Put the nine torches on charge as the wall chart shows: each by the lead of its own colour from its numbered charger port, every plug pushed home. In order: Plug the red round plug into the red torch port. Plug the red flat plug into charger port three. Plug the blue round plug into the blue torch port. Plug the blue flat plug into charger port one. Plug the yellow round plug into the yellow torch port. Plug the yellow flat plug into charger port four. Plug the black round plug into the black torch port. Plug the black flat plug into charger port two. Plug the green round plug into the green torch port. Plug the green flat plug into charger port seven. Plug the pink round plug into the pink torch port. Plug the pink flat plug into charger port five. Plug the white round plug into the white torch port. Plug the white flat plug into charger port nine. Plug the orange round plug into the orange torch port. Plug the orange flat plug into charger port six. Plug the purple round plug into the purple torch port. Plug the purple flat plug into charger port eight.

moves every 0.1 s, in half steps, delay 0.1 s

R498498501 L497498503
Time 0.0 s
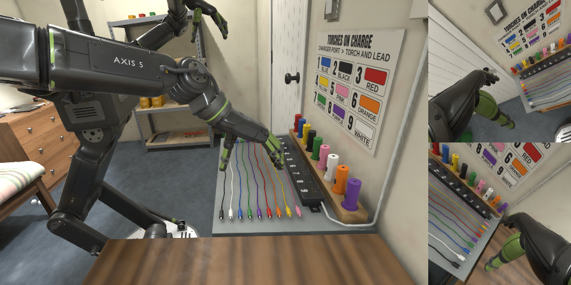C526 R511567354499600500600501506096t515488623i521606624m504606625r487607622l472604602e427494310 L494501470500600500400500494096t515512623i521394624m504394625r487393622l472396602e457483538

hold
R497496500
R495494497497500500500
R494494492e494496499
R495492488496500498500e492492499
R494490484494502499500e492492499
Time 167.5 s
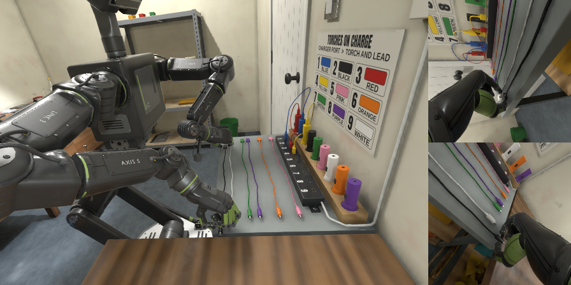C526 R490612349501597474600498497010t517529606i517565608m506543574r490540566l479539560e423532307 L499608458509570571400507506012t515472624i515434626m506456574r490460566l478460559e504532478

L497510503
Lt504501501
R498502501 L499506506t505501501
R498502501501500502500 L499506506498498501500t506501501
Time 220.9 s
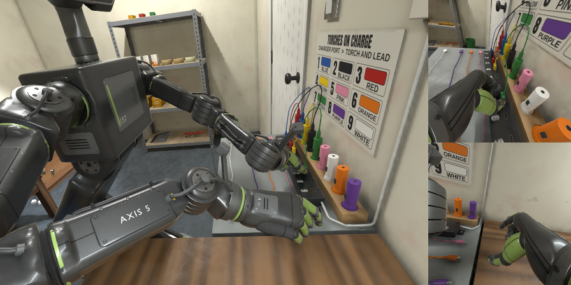C526 R530590332543585530588469464048t515504624i515590625m506543574r490540566l479539559e428547280 L557599390571571502502501400001t514463622i517439625m507455563r490457556l478459551e486557428

L501520502
hold
Lt504474488i504531486
L501514502t501491497i501511497
L501508502t500501500i500499500
L500504503t499503500i500497500
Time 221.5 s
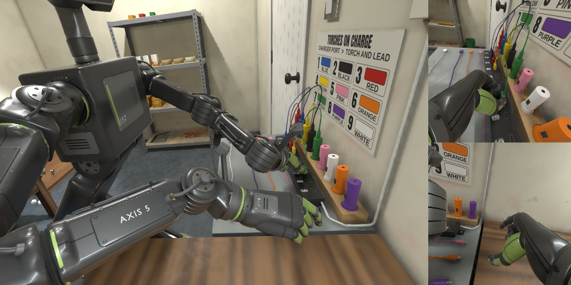C526 R530590332543585530588469464048t515504624i515590625m506543574r490540566l479539559e428547280 L557600390571571502502501400002t515463622i517437626m507455563r490457556l478459551e486557428

L497500503t499503500
L486490501499502506500
L473480504499504508500t500501500
L466476512502508512500
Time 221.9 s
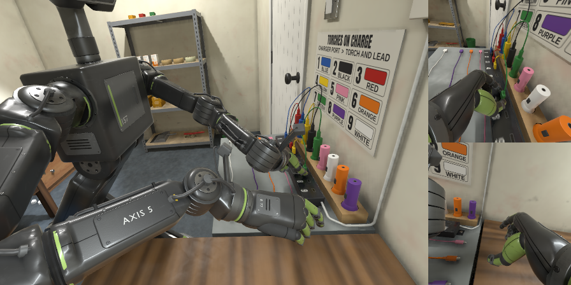C526 R530590332542586530588469464048t515504624i515590625m506543574r490540566l479539559e428547280 L556600390568573501501501400006t515466622i517434626m507455563r490457556l478459551e487557429

L468478524506512513500t500503501i499501500m500501504r500502502l501501502
R499500506497498503500 L476482540509520511500t501504502m500502507r500501504l500501503e532488570
R500500513494494505500 L483486558510526510500t501504502m500502507l501503504e538474590
R502502524488488507500 L487488570513530510500t500503501i499500500m499500506r500501506l500501505e533474597
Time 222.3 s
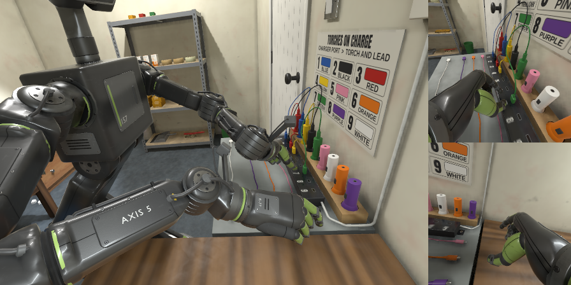C526 R530590332542586529588469465048t515504624i515590625m506543574r490540566l479539559e428546280 L550596394562578498491504400008t515468623i516435626m507456567r490459558l478459553e492558441

R503506532480484511500 L489488571513532510500m499499504
R502510537477482513500 L489488571515532509500m500500502r500501505l500499503
R502508540476480515500 L489486569515532509500m500500502r500500502l501500502
R503508542476480515500 L489488569515532509500r500500502
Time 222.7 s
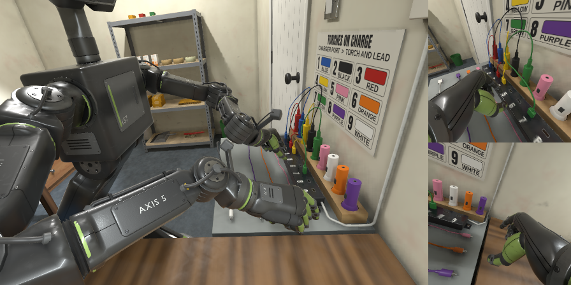C526 R531592338532592522594473478048t515504624i515590625m506543574r490540566l479539559e434547282 L547594409556582492468513406011t515471624i515435626m506457573r490460564l478461558e497554462

R505508540476480515500 L489490569513532510500e497470591
R503510542476478515500 L489488569513530510500l500500501e493466589
R503510542476478515500 L488488567513530510500e486468587
R503510542475480513500 L488488567515532509500e479468587
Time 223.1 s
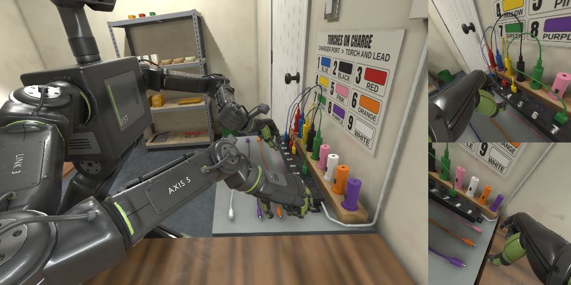C526 R531595346519598509598481497048t515504624i515590625m506543574r490540566l479539559e444547286 L545592423548587489446519418011t515471624i515435626m506457574r490460566l479461559e497548482

R503508542475480513500 L489488566514532507500e472470585
R501510543476480515500 L490490554511524507500e473476568
R503510542476480515500 L492494538507516505500e480482548
R502512540476480515500 L497496518503510503500
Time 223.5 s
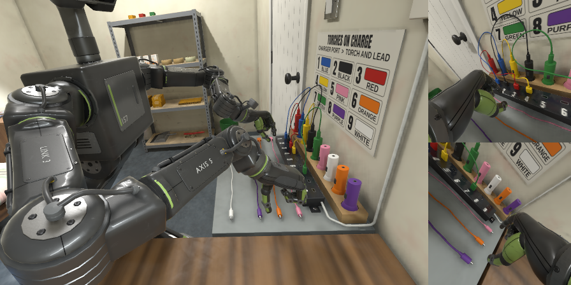C526 R532598354508599493599493515048t515504624i515590625m506543574r490540566l479539559e455546293 L543590436541591488429523434011t515471624i515435626m506457574r490460566l478461560e492542499

R502512537476480515500e551486543
R503508532480484511500
R501504523488490507500
R499502511494496505500 L497498500
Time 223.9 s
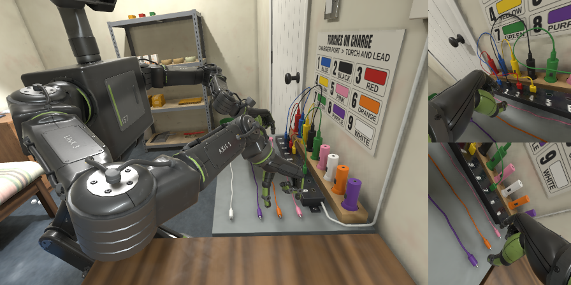C526 R532600361500597477595507529048t515504624i515590625m506543574r490540566l479539559e466544302 L543590439539591487426523437011t515471624i515435626m506457574r490460566l478461560e490540503

hold
hold
R497496500
hold
hold
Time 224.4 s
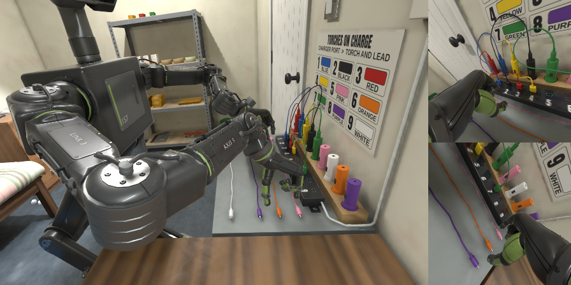C526 R532601362498597474595510530048t515504624i515590625m506543574r490540566l479539559e468543303 L543590439539591487426523437011t515471624i515435626m506457574r490460566l478461560e490540503

hold
R499500498
hold
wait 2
R499504498 L498498504504506502500t500512500i499489500
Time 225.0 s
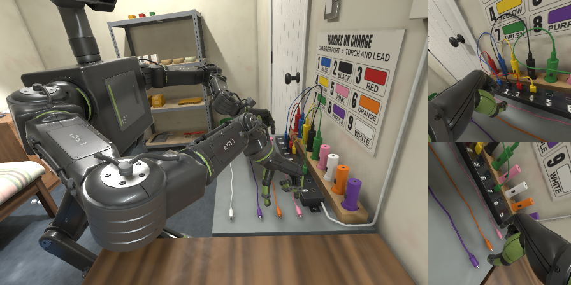C526 R532601362498597474595510530048t515504624i515590625m506543574r490540566l479539559e467544303 L543590439539591487426523437011t515471624i515435626m506457574r490460566l478461560e490540503

R499514498500498497500 L499498508507514505500t500524500i499477500
R497520497 L501498514512520508500t500523500i500477500
R496522493 L501496517513524510500i500486499
R498516481 L501496517513526510500
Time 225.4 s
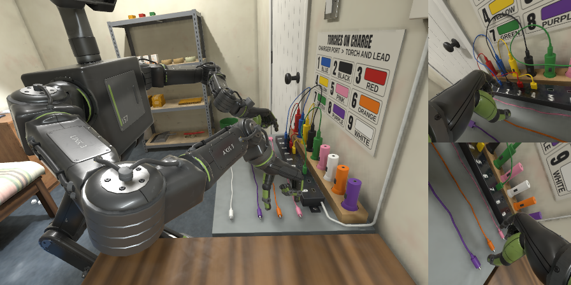C526 R532604362499597474595509531048t515504624i515590625m506543574r490540566l479539559e467545303 L543590441534594490418524447044t515493625i515412626m506457574r490460566l478461560e489539505

R496508470 L501496517513526510500
R495500460 L501496517515528511500
R494500458 L501498517515526511500
R495500463 L501498514512522508500e490478516
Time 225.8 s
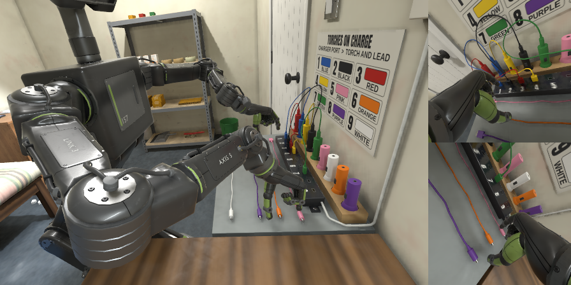C526 R532606355499597474595509531048t515504624i515591625m506543574r490540566l479539559e463546300 L543590445525597494408521467048t515497624i515410625m506457574r490460566l478461560e486535511

R496500470 L500498510508518506500e492482512
L499496506505510503500
R499500493i500499500 L500496503
R499500498
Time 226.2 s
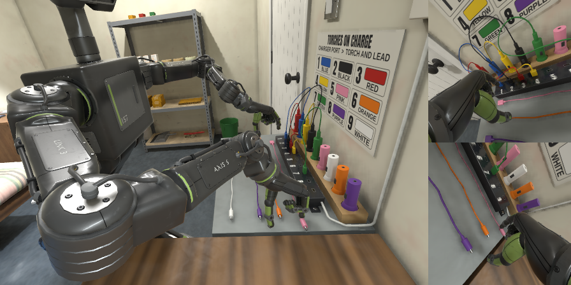C526 R532606350499597475595509531049t515504624i515591625m506543574r490540566l479539559e460545296 L543590447520598497404519479048t515497624i515410625m506457574r490460566l478461560e484532514

hold
hold
R498494501t500501499i500497497 L497500503501504502500
R498488501t501507494i501488484 L497502505505508503500
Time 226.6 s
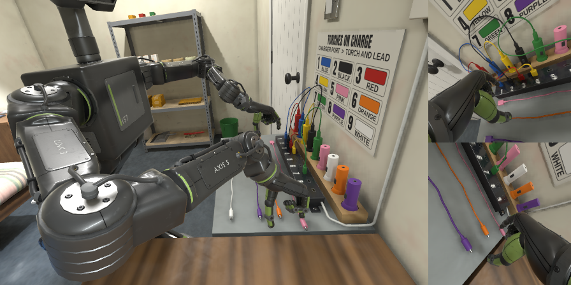C526 R532606350499597475595509531048t515504624i515590625m506543574r490540566l479539559e460545296 L543590447520598497404519479048t515497624i515410625m506457574r490460566l478461560e484532514

R500482503500502500500t501511485i501488483 L496504508508514506500
R504482502500506497500t500510484i501491487 L495508509509520508500
R508490501500510497500t500509488i501491496 L495510512512522508500
R510500500499512496500t501510495i501489499 L495508512512522508500
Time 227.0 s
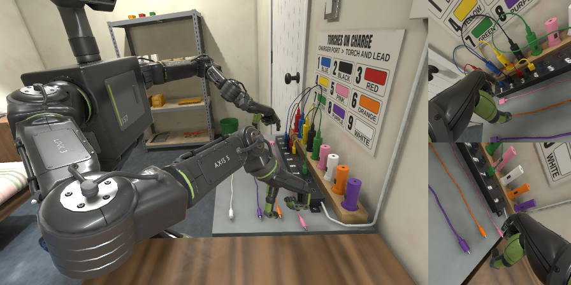C526 R532603350499597475596508529029t516516609i516576608m506543574r490540566l479539559e460544297 L543592449515599501402515491048t515497624i515410625m506457574r490460566l478461560e483531516

R512504498499514496500t501510499i501495500 L496508511511522507500
R513506497501514494500t501509500i501495500 L496508511511522507500
R513506497501514494500t500500499i501496498m500500499r500500499 L493508511510522510500
R510506497499516496500t500497500i500497500m500500501r500501500 L495508512510522510500
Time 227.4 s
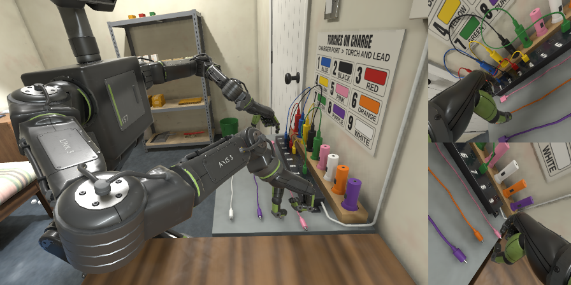C526 R535605350500597475598505519013t517527607i518567608m506543574r490540566l479539559e462546299 L542594452511599508401510509048t515497624i515410625m506457574r490460566l478461560e481530518

R510504497499516496500t500500499r500501500 L495508512512522508500
R513504497501514494500t500503500m500500501r500500501 L495508509512522508500
R513506497501514494500t501504500e513500513 L495508509512522508500
R512506495499514496500t500506498i501494497m500500498r500500499l500500499e514500514 L495508512512520508500e500488500
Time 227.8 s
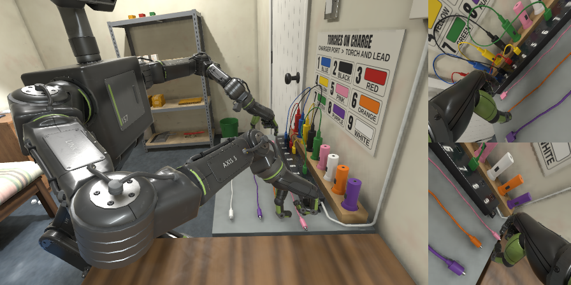C526 R538606349500597475600502507012t517527606i517565608m506543575r490540566l479539559e464548301 L541596454506599516403502526048t515497624i515410625m506457574r490460566l478461560e480528519

R510504497499514496500t500501500i500500499m500501500r500500499l500500501e510510515 L493508511512520508500e500486500
R510504497500514497500i500501500l500500501e509510514 L495506509509520508500
R509504498500512497500m500500501r500500501l500500501 L495506507508518506500
R506502501500508497500 L495504507507512505500
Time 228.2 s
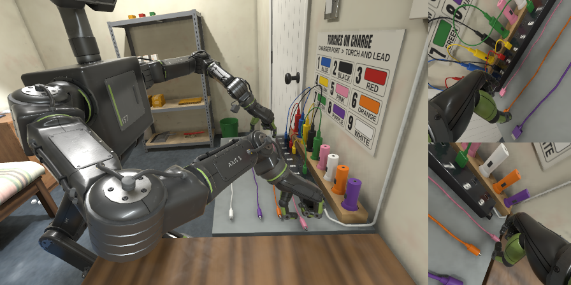C526 R541608348500597474600500497010t517529606i518564607m507544574r490540566l479539560e466548303 L540598457503597523408494539048t515497624i515410625m506457574r490460566l478461560e479526519

R502500499 L497500503504506502500
hold
hold
hold
R499502498499496498500
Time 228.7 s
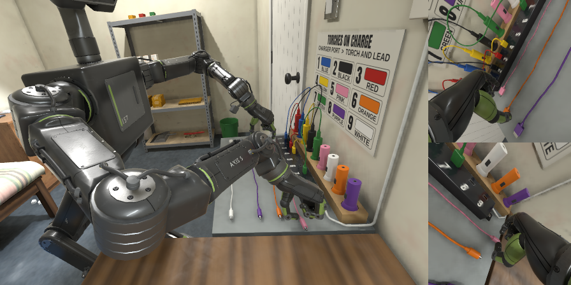C526 R542608348500597474600499494011t517528606i518565607m507543574r490540566l479539560e467549304 L540599458503597525410491543048t515497624i515410625m506457574r490460566l478461560e479526519

R499508498499492498500
R496516498500490500500
R496520498502492499500
R497518500502496499500
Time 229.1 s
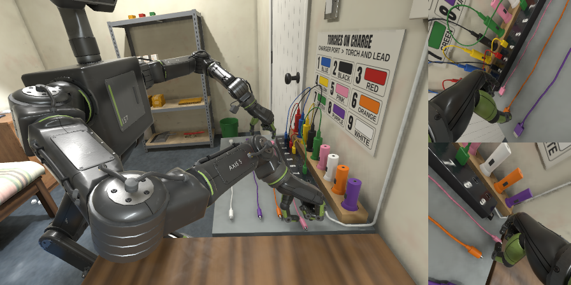C526 R542610348501597474600498499011t517528606i518565607m507543574r490540566l479539560e466550304 L540599458503597525410491543048t515497624i515410625m506457574r490460566l478461560e479526519

R499512498
hold
R497502500i500501501
hold
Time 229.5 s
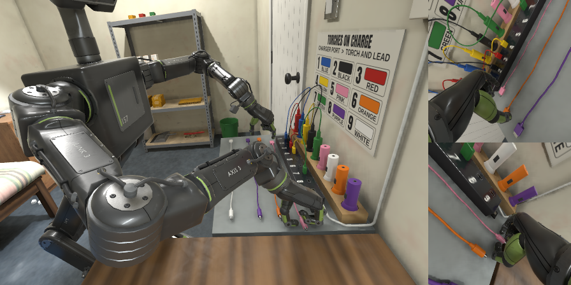C526 R542613348503597475600498501010t517529606i518565607m507543574r490540566l479539560e465551304 L540599458503597525410491543048t515497624i515410625m506457574r490460566l478461560e479526519

Rt501500501
Rt501505501i500496501
hold
Ri500495500
Ri501495500
Rt500502500i501495500
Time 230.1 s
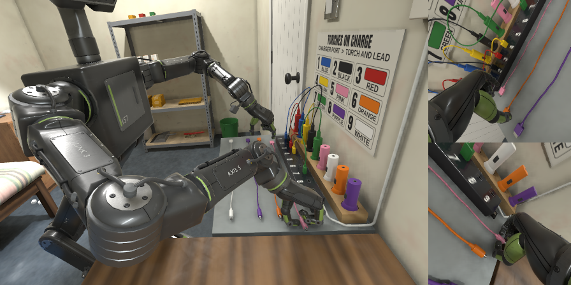C526 R542613348503597475600497501005t518533607i518561608m507543574r490540566l479539560e465551304 L540599458503597525410491543048t515497624i515410625m506457574r490460566l478461560e479526519

Ri501495500
Rt500498500i499500500
Rt500501499i500498499m500500499r500500499l500500499
Rt501504498i501497498m500500497r500500497l501500497
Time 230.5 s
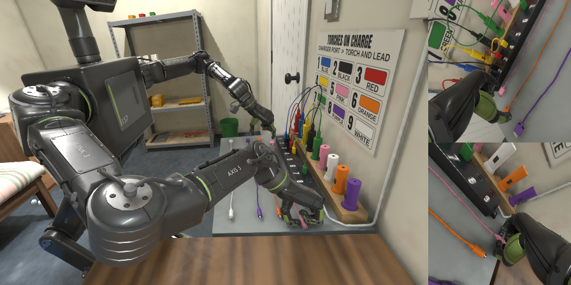C526 R542613348503597475600497501002t517533606i519557608m507543574r490540566l479539560e465551304 L540599458503597525410491543048t515497624i515410625m506457574r490460566l478461560e479526519

Rt501505498i501496498
Rm500500497r500500497l501500497
Rt501505498i501494498m500500497r500500497l501500497
Rm500500497r500500497
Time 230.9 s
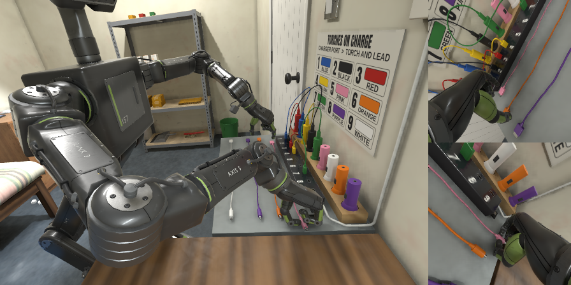C526 R542613348503597475600497501001t518534605i519557607m507543571r490540563l479539557e465551304 L540599458503597525410491543048t515497624i515410625m506457574r490460566l478461560e479526519

Rm500500497r500500497l500500498
R496500501t500505498m500500497r500500497l500500498
R496490501
R496480501m500500497r500501497l500501498
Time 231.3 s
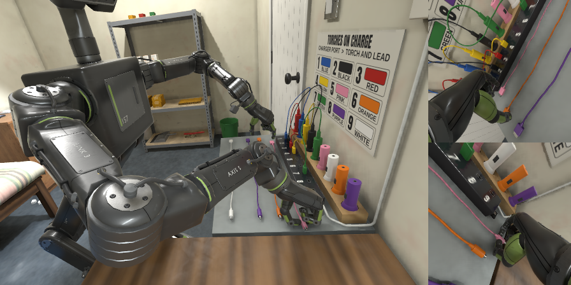C526 R542613348503597475600497501001t518535606i519557607m507544567r490540560l479539554e465551304 L540599458503597525410491543048t515497624i515410625m506457574r490460566l478461560e479526519

R500466503i500495498m500500497
R499460506t500502499i500497499m500501498
R499462506m500501500r499502500l500501500
R498470507m500501501r499501501l500501501
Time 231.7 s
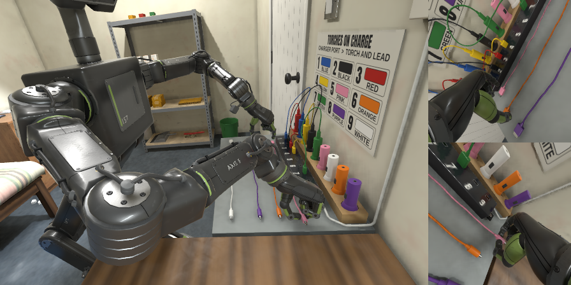C526 R542607349503597475600498501001t518534606i519557608m507544564r490541557l479540552e465549303 L540599457503597525410491543048t515497624i515410625m506457574r490460566l478461560e479526519

R498482504m500500502r500501502
R498492501
hold
hold
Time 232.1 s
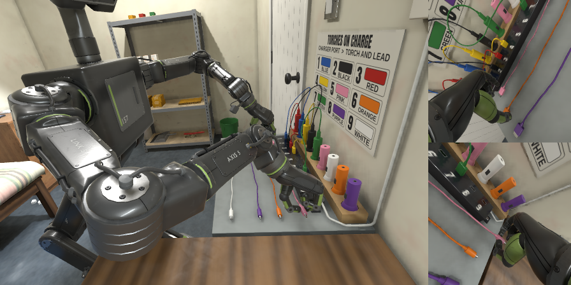C526 R542603350502597475600498501001t518534606i519557608m507544566r490542559l478541553e466548303 L540599458503597525410491543048t515497624i515410625m506457574r490460566l478461560e479526519

hold
R498498501 L499506498
R498498504 L499514498500498500500
R499498508 L497522497500496500500
R499498508e508494506 L497526497500496500500
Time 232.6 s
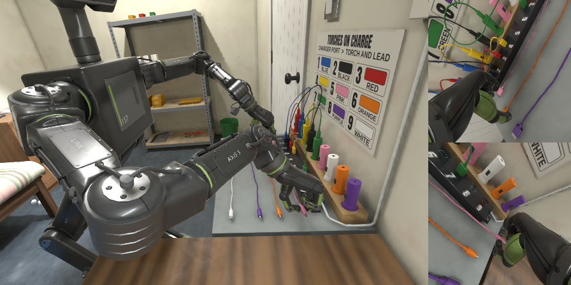C526 R542603350502597475600498501001t518534606i519557608m507544566r490542559l478541553e466548303 L540601457503597525410491542048t515497624i515410625m506457574r490460566l478461560e480527519

R499498514 L498522507
R499498521 L499516521
R500498528 L500508538
R501496536 L501500551
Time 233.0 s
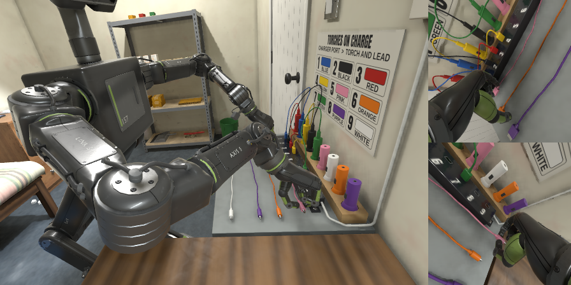C526 R542604354502597474600498501001t518534606i519557608m507544566r490542559l478541553e468547305 L540606460502597525409491541048t515497624i515410625m506457574r490460566l478461560e480529519

R500498538 L502498556500502500500e473492524
R500498538 L502498553e472488526
R501498530 L501498546500502500500
R501498523 L501498536
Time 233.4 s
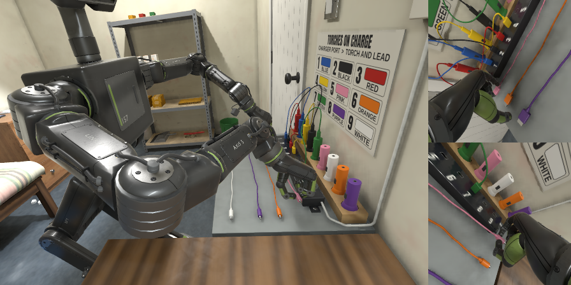C526 R543603362502597474600498501001t518534606i519557608m507544566r490542559l478541553e472548311 L541606471502597525410491542048t515497624i515410625m506457574r490460566l478461560e474528524

L500496518
R497498503t500501500i500497498m500500501l500499501
hold
R499498498
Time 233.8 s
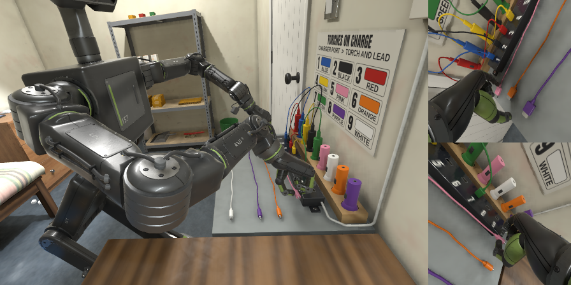C526 R543603364502597474600498501001t518534606i518557608m507544566r490542559l478541554e473549313 L542606475503597525410491542048t515497624i515410625m506457574r490460566l478461560e471528527

R499498498 Li500500501
hold
hold
hold
hold
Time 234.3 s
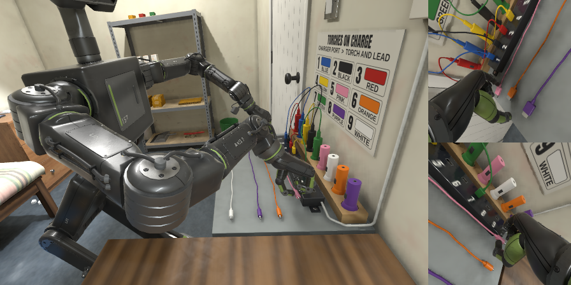C526 R543603364502597474600498501002t518534607i519556608m507544567r490542559l478540554e473549313 L542606475503597525410491542049t515497624i515409626m506457574r490460566l478461560e471528527

L497490497t500488500i500509499
L497482497
L501476494503498497500t500489500i500509499
L502478493507494496500t500490500i500512500
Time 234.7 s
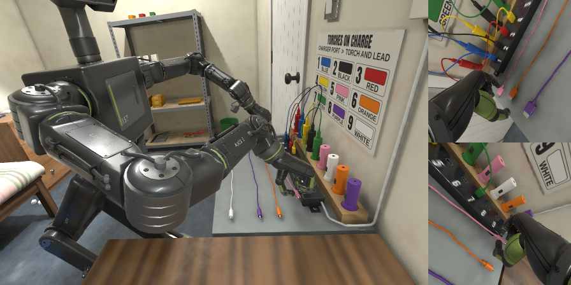C526 R543603364502597474600498501002t518534607i519556608m507544567r490542559l478540554e473549313 L542604475503597525410491542035t515487624i515417625m506457574r490460566l478461560e471527527

L504486492513490494500t500491500i500512500
L506494492518488490500t500491500i500512500
L509500492520486489500t500492500i500505500
L511500494520486489500t500497500i500505500
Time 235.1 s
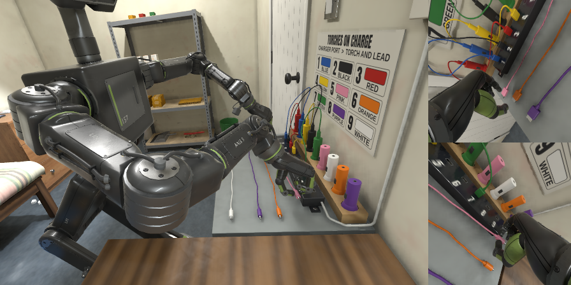C526 R543603364502597474600498501002t518534607i519556608m507544567r490542559l478540554e473549313 L543602474506593535406493534017t515476625i515431625m506457574r490460566l478461560e474527524

L509500492520486489500i500501500
L509500492520484489500t501491498i501511498m500500499r500500499l501500499
L509500492520484489500t500499500i500501500m500500501l501500500
L509500492520486489500t501488497i501511497m500500499r500500498l500500499
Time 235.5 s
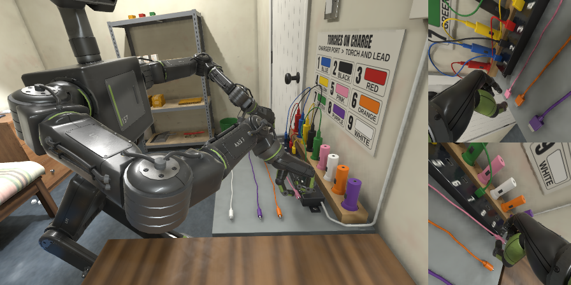C526 R543603364502597474600498501002t518534607i519556608m507544567r490542559l478540554e473549313 L546602473508587549403496522008t515470624i516437625m506457573r490460566l479461559e481529518

L509502492521486488500t499503501i499497501m500500501r500500501l500500501e537504454
L511502494521486488500t500503501r500500501
L511500494520486489500r500500501
L508500494518486490500
